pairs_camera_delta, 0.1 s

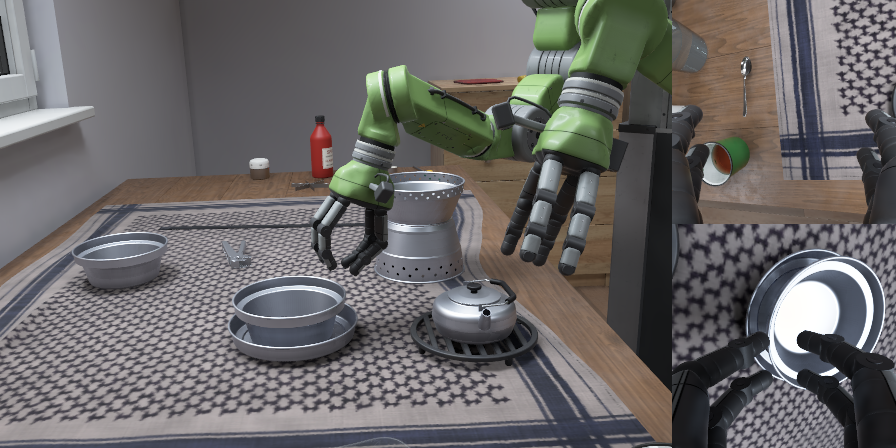R 6 54 1024, -30 94 14, -90 -23 -37, 21, tips 18 -19 146, 18 18 147, -18 19 146, -18 -18 146. L 206 29 707, -33 94 4, 12 0 99, 126, tips 18 74 147, 18 -74 147, -18 -74 147, -18 74 147. Camera 438, -4 -96 -27

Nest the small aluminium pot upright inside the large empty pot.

R: position x=+1 y=+6 z=+2 rotation rx=+0.0 ry=+0.1 rz=+0.0 grip=-1 thumb thumb_x=+0 thumb_y=+0 thumb_z=+0 index index_x=+0 index_y=-1 index_z=+0 middle middle_x=+0 middle_y=+0 middle_z=+0 ring ring_x=+0 ring_y=+0 ring_z=+0 | L: position x=+0 y=+0 z=+0
